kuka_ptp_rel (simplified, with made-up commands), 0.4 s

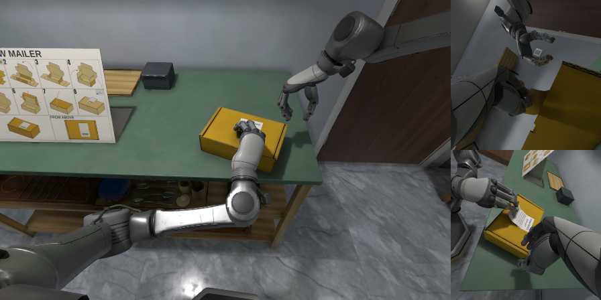R joints 107 52 -128 83 -25 44 120, 639 -142 146, -16 -17 -97, 27 94 -21, 32, tips 15 26 134, 25 75 135, 6 75 135, -11 76 131. L joints 29 18 -68 104 -68 -80 59, 584 9 113, 88 32 -36, -46 35 -82, 0, tips 18 -49 132, 25 -59 136, 6 -58 136, -12 -53 131. Torso joints 626. Base. Camera 132 9 560, 64 8 -76, 12 -99 0

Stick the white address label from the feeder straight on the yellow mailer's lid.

R: GRIP(31.9)
L: PTP_REL {A1 -0.16, A2 1.10, A3 -0.27, A4 0.14, A5 0.10, A6 1.59, A7 1.26}
